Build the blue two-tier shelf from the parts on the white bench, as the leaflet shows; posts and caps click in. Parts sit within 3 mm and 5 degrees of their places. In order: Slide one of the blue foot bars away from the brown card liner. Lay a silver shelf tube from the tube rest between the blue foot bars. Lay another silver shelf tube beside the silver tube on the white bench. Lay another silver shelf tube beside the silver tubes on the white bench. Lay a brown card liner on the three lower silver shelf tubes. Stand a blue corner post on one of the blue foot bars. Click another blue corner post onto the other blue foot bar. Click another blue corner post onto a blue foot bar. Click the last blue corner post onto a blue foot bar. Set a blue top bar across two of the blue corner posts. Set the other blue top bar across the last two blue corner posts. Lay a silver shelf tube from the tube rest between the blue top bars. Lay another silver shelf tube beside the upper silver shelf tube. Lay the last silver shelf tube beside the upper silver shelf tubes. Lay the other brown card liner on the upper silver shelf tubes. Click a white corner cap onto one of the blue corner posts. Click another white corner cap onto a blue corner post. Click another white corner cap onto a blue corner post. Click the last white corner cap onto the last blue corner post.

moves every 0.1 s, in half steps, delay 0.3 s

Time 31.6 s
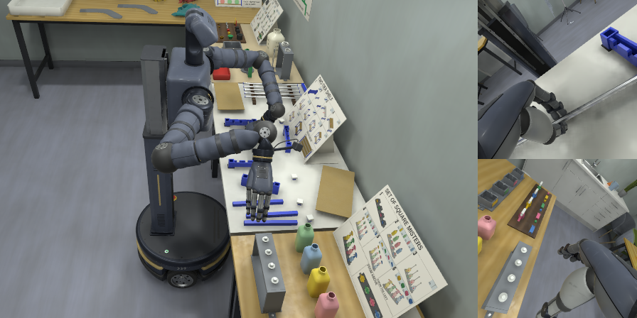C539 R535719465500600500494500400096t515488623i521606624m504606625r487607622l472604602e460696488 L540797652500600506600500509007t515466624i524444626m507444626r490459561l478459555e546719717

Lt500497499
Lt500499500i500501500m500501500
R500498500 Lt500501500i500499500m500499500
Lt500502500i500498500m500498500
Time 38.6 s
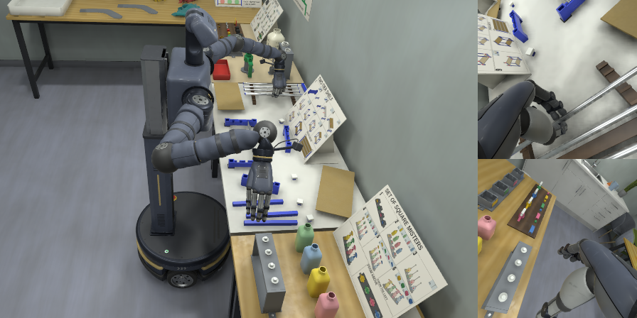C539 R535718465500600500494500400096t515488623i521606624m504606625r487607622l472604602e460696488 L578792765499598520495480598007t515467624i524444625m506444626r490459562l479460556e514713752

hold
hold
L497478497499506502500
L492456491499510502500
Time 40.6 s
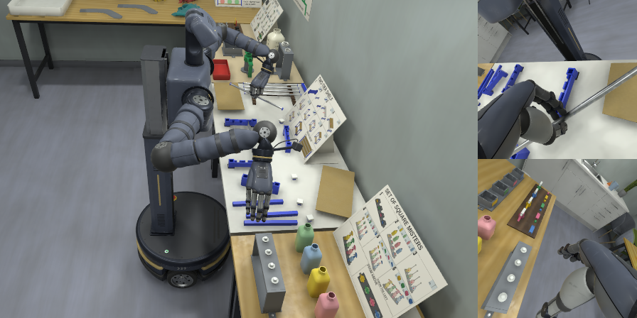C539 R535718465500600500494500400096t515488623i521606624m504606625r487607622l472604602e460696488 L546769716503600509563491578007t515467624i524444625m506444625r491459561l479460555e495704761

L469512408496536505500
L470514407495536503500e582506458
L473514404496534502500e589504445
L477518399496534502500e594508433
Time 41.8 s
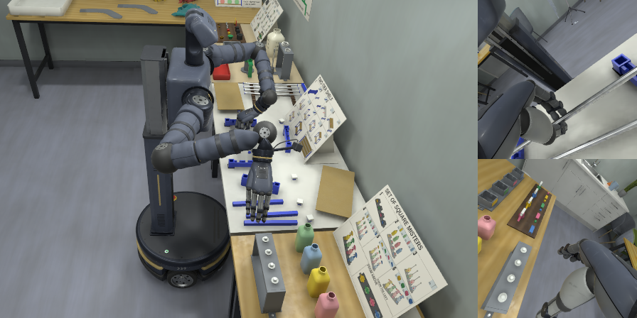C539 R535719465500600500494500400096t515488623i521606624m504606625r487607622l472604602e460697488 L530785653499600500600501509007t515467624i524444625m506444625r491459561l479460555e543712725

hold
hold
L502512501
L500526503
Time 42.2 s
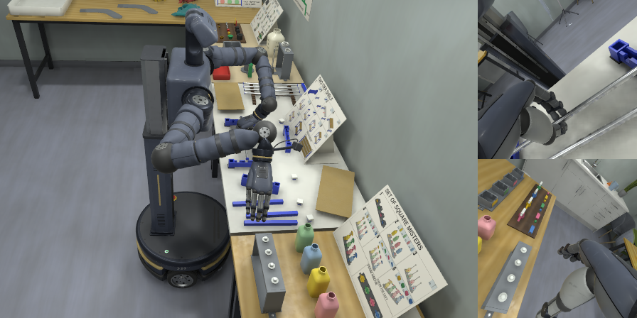C539 R535718465500600500494500400096t515488623i521606624m504606625r487607622l472604602e460697488 L530790652500600500600500505007t515467624i524444625m506444625r491459561l479460555e545716722

L497530503499500502500
L499528502
L500516500
hold
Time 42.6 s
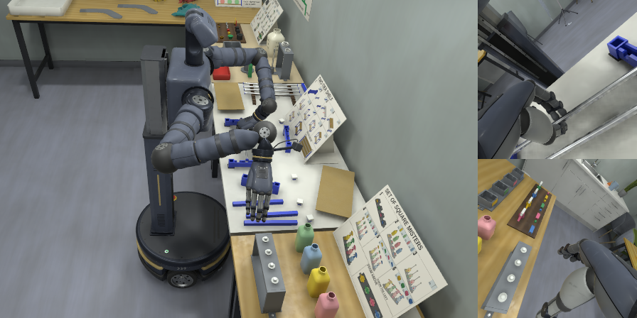C539 R535718465500600500494500400096t515488623i521606624m504606625r487607622l472604602e460697488 L530793652500600499600500504007t515467624i524444625m506444625r491459561l479460555e544717722

hold
Lt499496499m500501499
Lt500499500i500501500m500501500
Lt500501500i500499500m500499500
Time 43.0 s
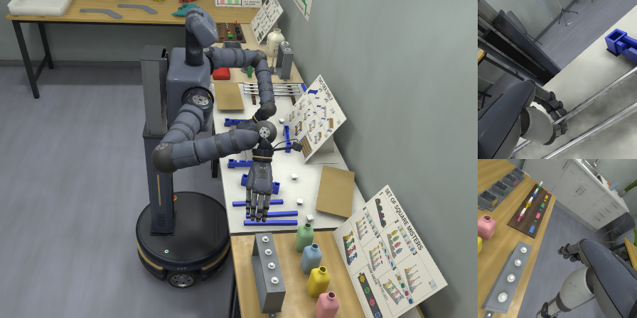C539 R535718465500600500494500400096t515488623i521606624m504606625r487607622l472604602e460697488 L530797652499600499600501504007t515467624i524444625m506444625r491459561l479460555e544720721

Lt500502500i500498500m500498500
Lt500503500i500496500m500496500
Lt500504500i500495500m500495500
Lt500502500i500495500m500494500r500500502l500501501
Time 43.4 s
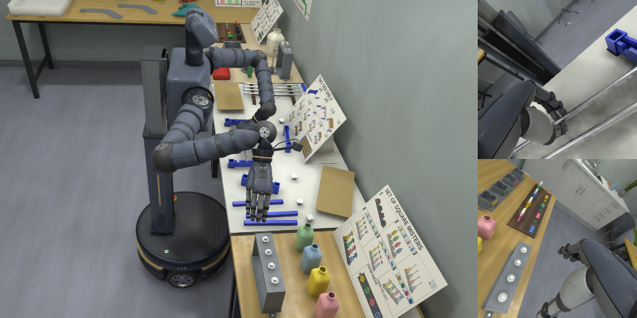C539 R535718465500600500494500400096t515488623i521606624m504606625r487607622l472604602e460697488 L530797652499600499600501504009t515468625i524443625m506444625r491459561l479460555e544720721

Ll500501502
Li500498500r500501503l500501503
Lt500499500r499500502
L500498500r499500502l500500502
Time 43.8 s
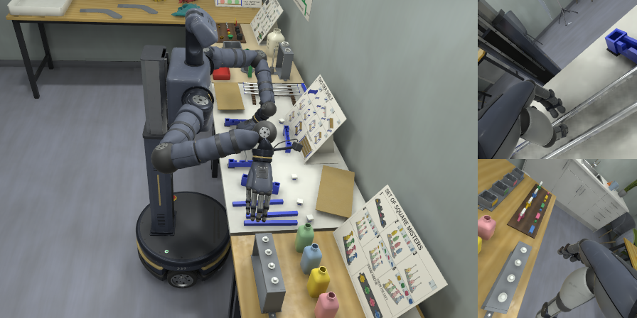C539 R535718465500600500494500400096t515488623i521606624m504606625r487607622l472604602e460697488 L530797652499600499600501504018t515471625i524438625m506438625r491459562l479460556e544720721

L500480500r500500502e502482504
L500458503500498500500e501470508
L501436511501492498500e491460529
L502424528501484498500e477454544
L505430555503476500500
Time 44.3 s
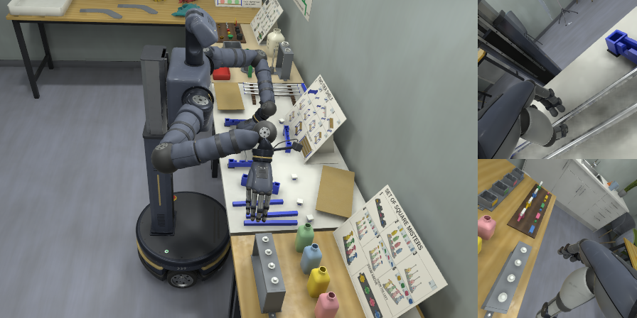C539 R535718465500600500494500400096t515488623i521606624m504606625r487607622l472604602e460696488 L530795652500600499600501504019t515470625i524437625m506436625r490459565l479461559e544718721

L506446578504472498500
L507464592504468498500
L510476597504466498500
Re500502500 L509486596504466498500e407484573
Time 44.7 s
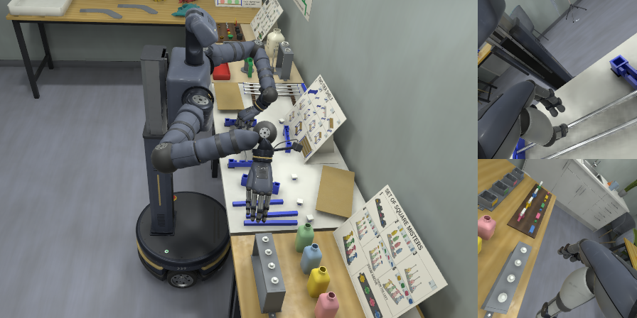C539 R535719465500600501494501400096t515488623i521606624m504606625r487607622l472604602e460696488 L531782656501600499599499513018t515470625i524437625m506436625r490460566l479461559e539709731

L509490593504466498500e408488563
L510494591504466498500e408494550
L510498591504466498500
L509500590504466498500
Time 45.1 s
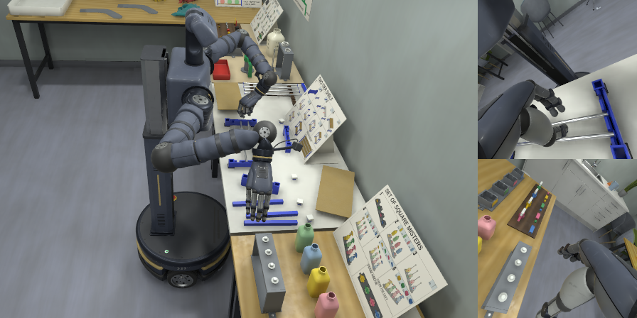C539 R535718465500600500494500400096t515488623i521606624m504606625r487607622l472604602e460696488 L533774677502600502593497537018t515470625i524437625m506436625r490460566l479461559e519704750

L509500590505464497500t500501500i500499500
L509502590505464497500
L509502590504466498500
L510504594504466498500
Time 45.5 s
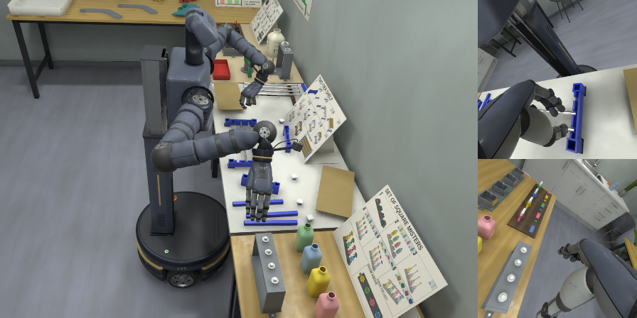C539 R535718465500600501494501400096t515488623i521606624m504606625r487607622l472604602e460696488 L535773700502600505578495563018t515470625i524437625m506436625r490460566l479461559e499704759

L512504596505466497500
L509504599504466498500
L509504599504468498500
L510504597504472498500
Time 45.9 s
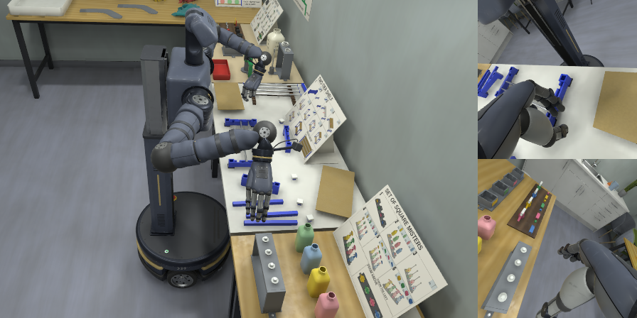C539 R535718465500600501494501400096t515488623i521606624m504606625r487607622l472604602e460696488 L536774718502600509560492579020t514471625i524436625m506436625r490460566l479461559e484705763

L510506589504476498500
L508504566504484498500
L506502542503490500500
L503500521
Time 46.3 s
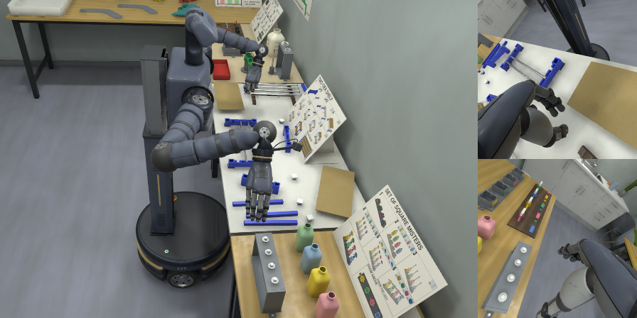C539 R535718465500600500494500400096t515488623i521606624m504606625r487607622l472604602e460696488 L538775740501599512539489592020t514471625i524436625m506436625r490460566l479461559e476705763

hold
L501500498501500498500
hold
hold
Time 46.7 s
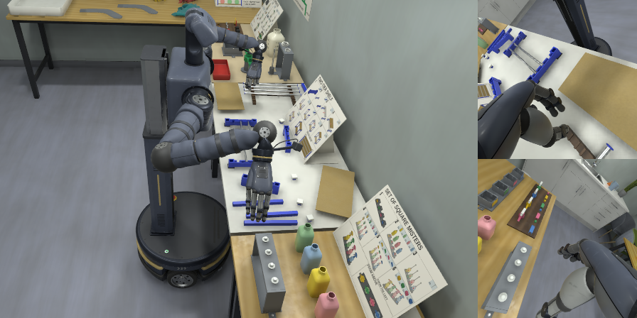C539 R535718465500600500494500400096t515488623i521606624m504606625r487607622l472604602e460696488 L540776753500599513528487595020t514471625i524436625m506436625r490460566l479461559e476705763

L499500502 B500500498
B500500489
B500500472
L501498496 B500500455
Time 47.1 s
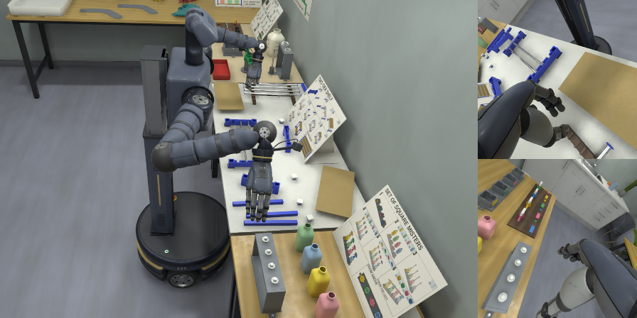C539 R535718465500600500494500400096t515488623i521606624m504606625r487607622l472604602e460696488 L540776753500599514527487595020t514471625i524436625m506436625r490460566l479461559e475705763

R497502497 B500500445
R497502497 B500500446
L500500500 B500500456
B500500473
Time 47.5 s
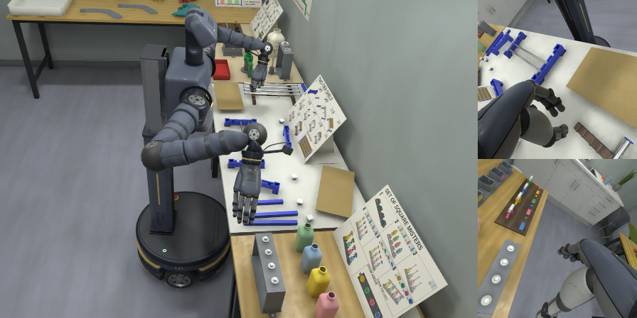C539 R523718460500600500486500401096t515488623i521606624m504606625r487607622l472604602e449696488 L549776747502599514535487593020t514471625i524436625m506436625r490460566l479461559e486705762

R503498503
L499502504
hold
hold
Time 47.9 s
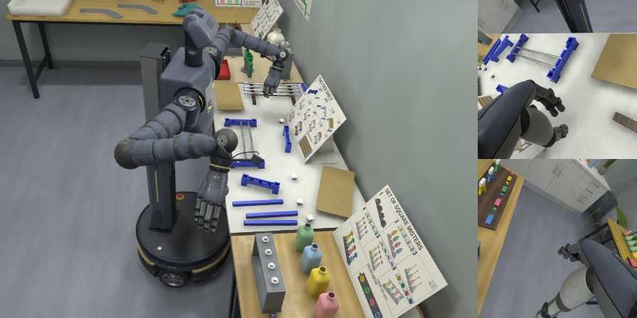C539 R500719452500600501473501404096t515488623i521606624m504606625r487607622l472604602e431696491 L565775733503599514547486587020t514471625i524436625m506436625r490460566l479461559e504705757

R500500500
hold
hold
L505500518500496500500
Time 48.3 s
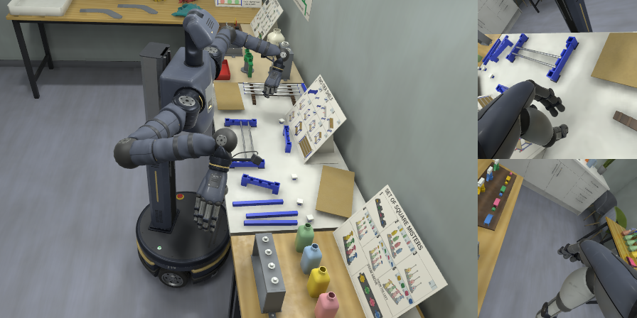C539 R500718452500600500473500404096t515488623i521606624m504606625r487607622l472604602e431696491 L565776733503599513547487587020t514471625i524436625m506436625r490460566l479461559e504705757

L512500540501490498500
L520500563501480498500
L526500579503474497500
L530502587503470497500
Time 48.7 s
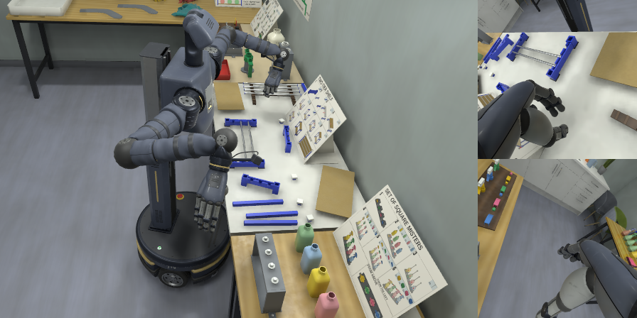C539 R500718452500600500473500404096t515488623i521606624m504606625r487607622l472604602e431696491 L566775736503599514545486588020t514471625i524436625m506436625r490460566l479461559e504705757

L528504589504468498500
L528508589505466497500
L528516586504468495500
L525530575504470495500
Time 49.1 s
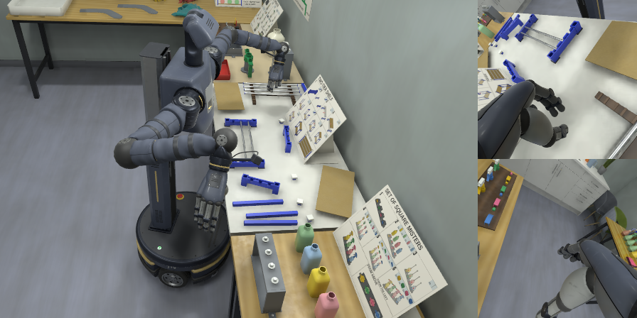C539 R500718453500600500473500404096t515488623i521606624m504606625r487607622l472604602e431696491 L571776754502599515525485596020t514471625i524436625m506436625r490460566l479461559e506705756

L519542560504476498500
L512542537504484498500
L507536517503490497500
L502520504
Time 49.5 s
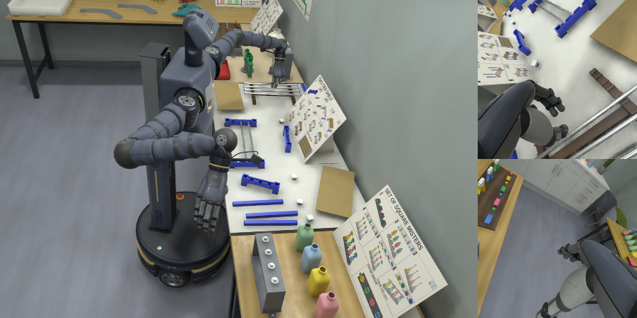C539 R500718453500600500473500404096t515488623i521606624m504606625r487607622l472604602e431696491 L577781771500598518502482598020t514471625i524436625m506436625r490460566l479461559e514707754

hold
L498500499
hold
L500502500
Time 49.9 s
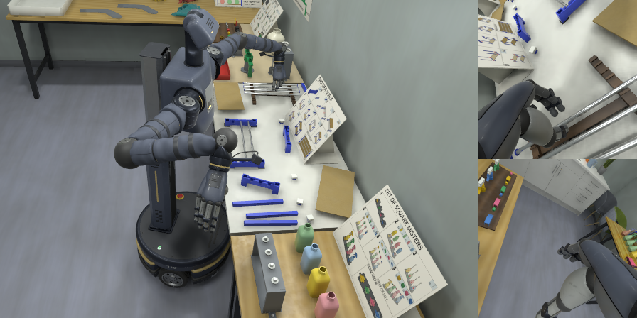C539 R500718453500600500473500404096t515488623i521606624m504606625r487607622l472604602e431696491 L578787775499598519495481598020t514471625i524436625m506436625r490460566l479461559e519710751

L500514500502498501500
L500530500
L500538500499500502500
L500540500
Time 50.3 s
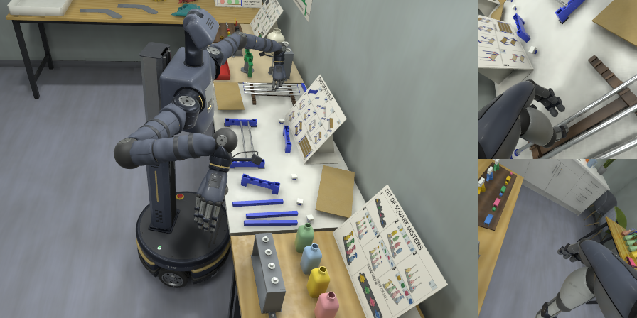C539 R500718453500600500473500404096t515488623i521606624m504606625r487607622l472604602e431696491 L578788775500598519495481598020t514471625i524436625m506436625r490460566l479461559e519710752

L500534500e519510487
L500526500
L500512500
hold
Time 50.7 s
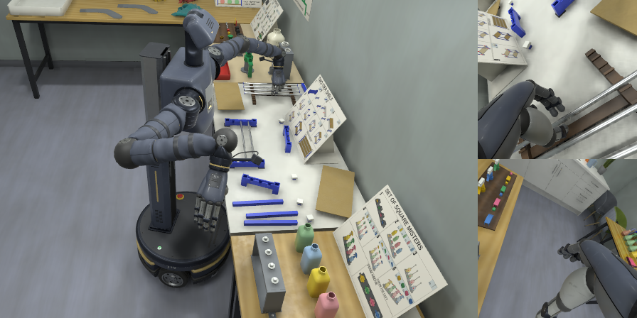C539 R500718453500600500473500404096t515488623i521606624m504606625r487607622l472604602e431696491 L578796775498598519495481598020t514471625i524436625m506436625r490460566l479461559e522714749

hold
Lt501495500i500504500m500504500
Lt501494500i500505500m500505500
Lt500494500i500505500m500505500
Lt500495500i500505500m500505500
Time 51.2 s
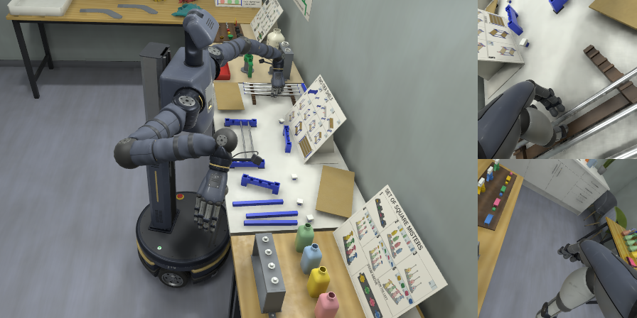C539 R500718453500600500473500404096t515488623i521606624m504606625r487607622l472604602e431696491 L578798775498598519495481598020t514471625i524436625m506436625r490460566l479461559e524715748

Lt500495500i500505500m500505500
Lt500500499i500505500m500501500
Lt500495498i499501499m500502498r500500499
Lt501493498i499501499r500500497l500500498
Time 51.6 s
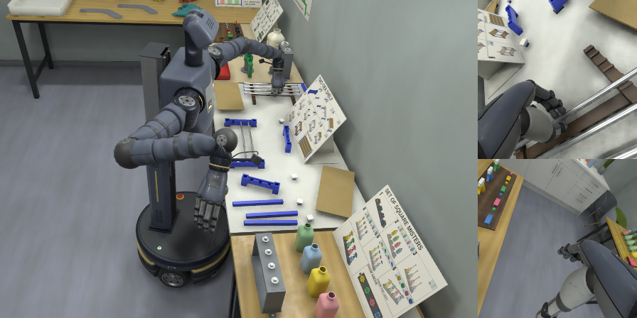C539 R500718452500600500473500404096t515488623i521606624m504606625r487607622l472604602e431696491 L578798775498598519495481598009t515465625i524441625m506442626r490460566l479461559e524715748

L500498500m500503499
L500486500i500502499r500500497l500500497
L500470500r500500497
L500456500
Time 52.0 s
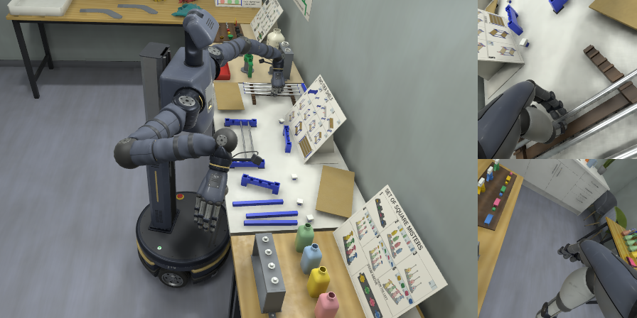C539 R500718452500600500473500404096t515488623i521606624m504606625r487607622l472604602e431696491 L578798775498598519495481598008t515465625i524443626m506443625r490460566l479461559e524715748

L498450499
L498458499t500494498i499503499r499499499l501499499
L500472500
L502486501
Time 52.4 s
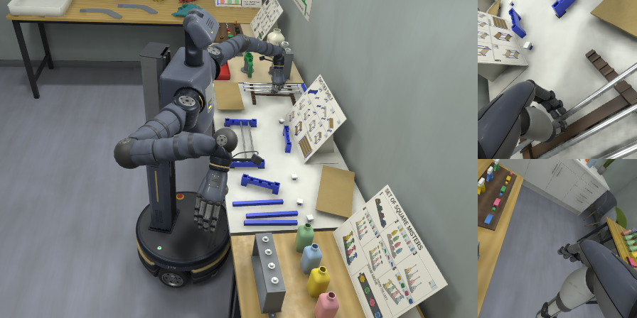C539 R500718453500600500473500404096t515488623i521606624m504606625r487607622l472604602e431696491 L578792775499598519495481598007t515464625i524442625m507442626r490460561l478461556e522712750

hold
hold
L498500499
hold
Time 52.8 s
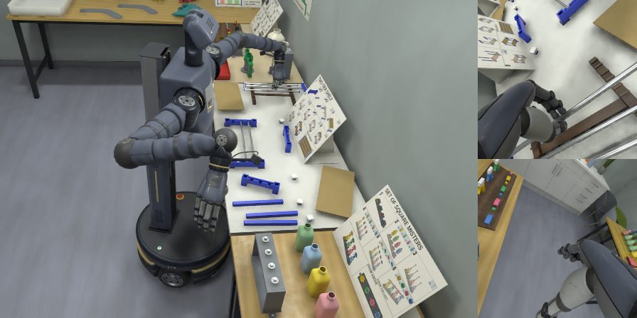C539 R500718452500600500473500404096t515488623i521606624m504606625r487607622l472604602e431696491 L578786775499598519495481598007t515464624i524442625m507443626r490459560l479460555e519709752

hold
L497478495500504500500
L493456483499510502500
L482444460499516502500
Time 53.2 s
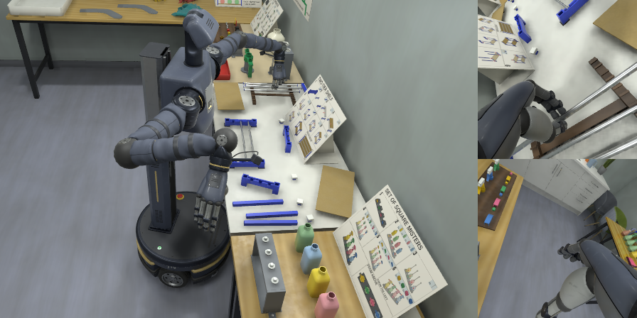C539 R500718453500600500473500404096t515488623i521606624m504606625r487607622l472604602e431696491 L578786775498598519495481598007t515464624i524442625m507443626r490459560l479460555e519709752

L470444437499522502500
L461454420497526503500
L456468411496528502500
L454480404495530503500
